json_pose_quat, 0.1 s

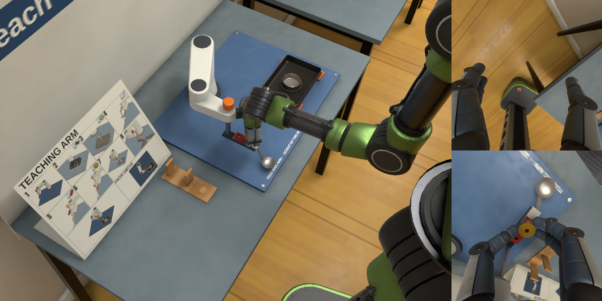R 466 -351 897, 0 2 -100, -52 85 2, 22, tips 0 -21 145, 12 18 146, -12 19 146. L 551 403 958, 14 -3 -99, 51 -85 10, 126, tips 0 75 145, 12 -74 147, -12 -74 147. Base. Camera 248 507 2092, 18 -54 -82, -94 -33 1
{"right": {"position": [0.466, -0.351, 0.897], "rotation": [0.001, -0.271, 0.962, 0.008], "gripper": 0.022, "thumb": [0.000, -0.021, 0.145], "index": [0.012, 0.018, 0.146], "middle": [-0.012, 0.019, 0.146]}, "left": {"position": [0.551, 0.403, 0.958], "rotation": [0.035, 0.961, 0.267, 0.064], "gripper": 0.126, "thumb": [0.000, 0.075, 0.145], "index": [0.012, -0.074, 0.147], "middle": [-0.012, -0.074, 0.147]}, "base": [0.000, 0.000, 0.000]}

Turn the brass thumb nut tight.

{"right": {"rotation": [-0.002, 0.013, 1.000, 0.007], "gripper": 0.004, "thumb": [0.000, -0.002, 0.137], "index": [0.012, 0.006, 0.142], "middle": [-0.012, 0.006, 0.141]}, "left": {"rotation": [0.036, 0.961, 0.267, 0.064]}}
